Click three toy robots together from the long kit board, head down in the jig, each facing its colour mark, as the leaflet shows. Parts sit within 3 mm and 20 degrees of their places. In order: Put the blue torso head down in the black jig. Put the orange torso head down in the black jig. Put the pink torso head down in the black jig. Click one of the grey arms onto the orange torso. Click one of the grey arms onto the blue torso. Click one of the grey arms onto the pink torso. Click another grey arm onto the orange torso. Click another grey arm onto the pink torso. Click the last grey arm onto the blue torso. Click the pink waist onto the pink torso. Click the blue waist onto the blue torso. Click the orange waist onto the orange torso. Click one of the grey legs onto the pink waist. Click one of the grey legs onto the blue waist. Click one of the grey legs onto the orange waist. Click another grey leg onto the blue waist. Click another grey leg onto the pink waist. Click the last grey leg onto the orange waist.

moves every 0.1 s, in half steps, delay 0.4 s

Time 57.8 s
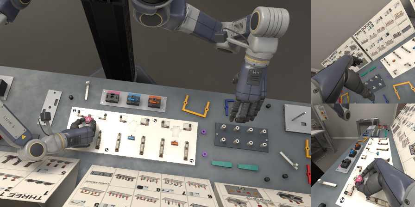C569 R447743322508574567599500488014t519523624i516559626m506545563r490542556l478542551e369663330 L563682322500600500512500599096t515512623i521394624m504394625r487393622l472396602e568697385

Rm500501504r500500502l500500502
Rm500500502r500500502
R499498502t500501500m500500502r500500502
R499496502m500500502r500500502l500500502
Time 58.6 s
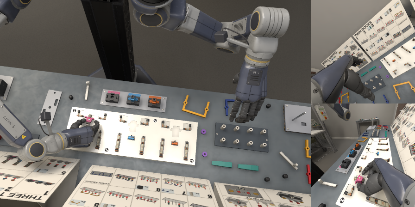C569 R447743322508574567599500488017t515524624i515570625m506544572r490540565l478539557e369663330 L563682322500600500512500599096t515512623i521394624m504394625r487393622l472396602e568697385

R498478501
R499486502
hold
R498496501
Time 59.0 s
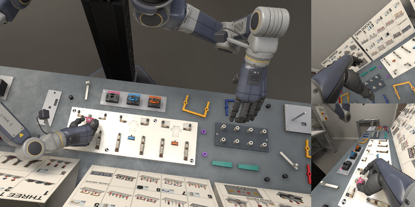C569 R447739322508574567599500488017t515524624i515570625m506544574r490540566l479539559e369660330 L563682322500600500512500599096t515512623i521394624m504394625r487393622l472396602e568697385

hold
hold
R499500504
hold
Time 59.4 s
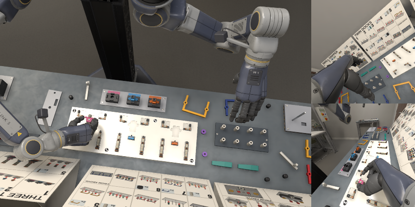C569 R447736322508574567599500488017t515524624i515570625m506544574r490540566l479539559e368658331 L563682322500600500512500599096t515512623i521394624m504394625r487393622l472396602e568697385

hold
R495504505500502500500
R493510509
R494522507500502500500
R497530503
R499526502
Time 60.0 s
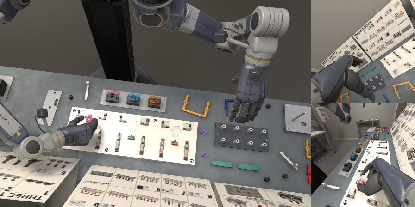C569 R447736322508574567599500488017t515524624i515570625m506544574r490540566l479539559e368658331 L563682322500600500512500599096t515512623i521394624m504394625r487393622l472396602e568697385

R499518502
R498510501
R498504501
hold
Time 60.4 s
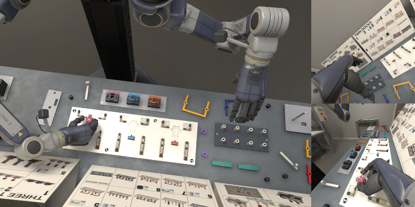C569 R446741323509574567599500487017t515524624i515570625m506544574r490540566l479539559e367661331 L563682322500600500512500599096t515512623i521394624m504394625r487393622l472396602e568697385

hold
Rt500503500i500497500
Rt500504500i500496500
Rt500504500i500496500
Rt500504500i500496500
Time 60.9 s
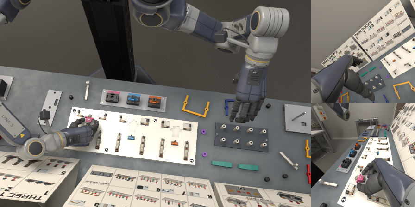C569 R446744323509574567599500487017t515524624i515570625m506544574r490540566l479539559e368663331 L563682322500600500512500599096t515512623i521394624m504394625r487393622l472396602e568697385

Rt500504500i500496500
Rt500504500i501496500
Rt500504500i501495500
Rt500503499i500496499m500500499
Rt501509497i501490497m500500497r500500498l500500498
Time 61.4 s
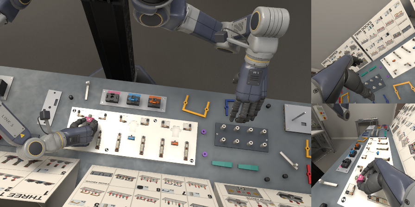C569 R446743323509574567599500487011t515529624i515566625m506544574r490540566l479539559e368663331 L563682322500600500512500599096t515512623i521394624m504394625r487393622l472396602e568697385

Rt501516494i502485494r500500497
Rm500500497l501500497
Rt502517495i503485495m500500497r500500497
Rm500500497r500500497l501501497
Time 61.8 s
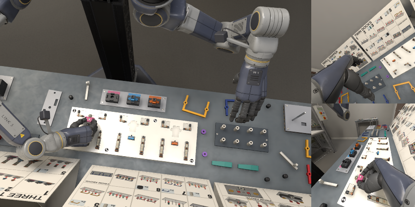C569 R446743323509574567599500487008t515530625i515563626m506544574r490540566l479539559e368663331 L563682322500600500512500599096t515512623i521394624m504394625r487393622l472396602e568697385

Rm500500497
Rm500500497r500500497l500500498
R499498504m500500497r500500497l500500498
R499494504
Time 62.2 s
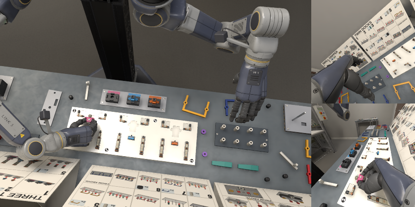C569 R446743323509574567599500487006t515531624i516562625m507544571r490540563l479539557e368663331 L563682322500600500512500599096t515512623i521394624m504394625r487393622l472396602e568697385

R498488501m500500497r500501498l500501498
R498482501
R499476504
R499474502t503516495m500501498r500501499l500501499
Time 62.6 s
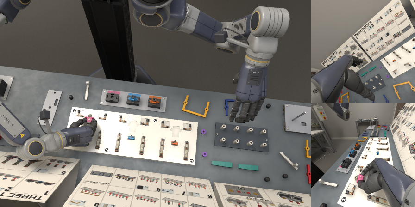C569 R446743323509574567599500487006t515532624i517562625m507544567r490540560l479540554e368663331 L563682322500600500512500599096t515512623i521394624m504394625r487393622l472396602e568697385

R499478502
R499484504
R498490501r499501499
R498494501
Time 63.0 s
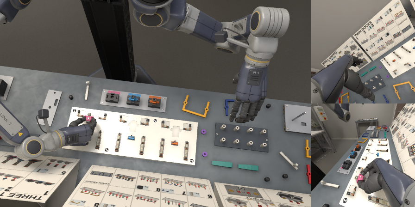C569 R446740323509574567599500487006t515532624i517562625m507544564r490541558l479541552e367660331 L563682322500600500512500599096t515512623i521394624m504394625r487393622l472396602e568697385

hold
hold
hold
R501476504491500495500
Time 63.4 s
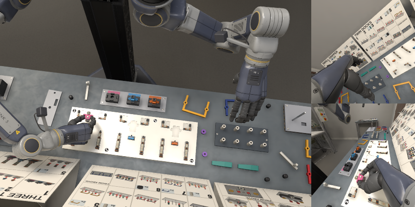C569 R446736323508574567599500487007t516532624i517562625m507545563r490541557l478541551e367658331 L563682322500600500512500599096t515512623i521394624m504394625r487393622l472396602e568697385

R504452507482500491500
R507438510475502487500
R509436513471504484500
R511446513470504483500
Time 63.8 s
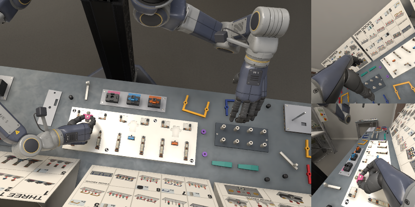C569 R446736323509574566599500487007t516532624i517562625m507545563r490542556l478541551e366657331 L563682322500600500512500599096t515512623i521394624m504394625r487393622l472396602e568697385

R511460513470504483500
R510476515470506483500t504516495i501485495r500501499
R510488515470508481500
R512500518470508481500
